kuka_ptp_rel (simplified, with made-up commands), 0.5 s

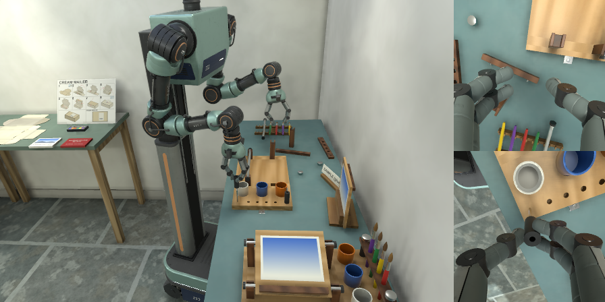R joints -27 -7 132 -7 -104 -2, 271 -224 138, 2 -1 -100, 100 -5 2, 7, tips 0 -12 145, 12 12 146, -12 13 146. L joints -17 1 135 9 -107 24, 340 205 193, 18 -14 -97, -93 -35 -12, 37, tips 0 28 145, 12 -26 147, -12 -26 147. Torso joints 865. Base. Camera 617 -1106 767, -34 81 -48, 93 36 -6

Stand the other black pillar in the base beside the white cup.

R: PTP_REL {A1 -0.49, A2 1.86, A3 -4.48, A4 2.31, A5 4.72, A6 1.81}
R: GRIP(0.0)
L: PTP_REL {A1 0.00, A2 0.06, A3 0.00, A4 0.06, A5 0.01, A6 0.04}
L: GRIP(36.4)
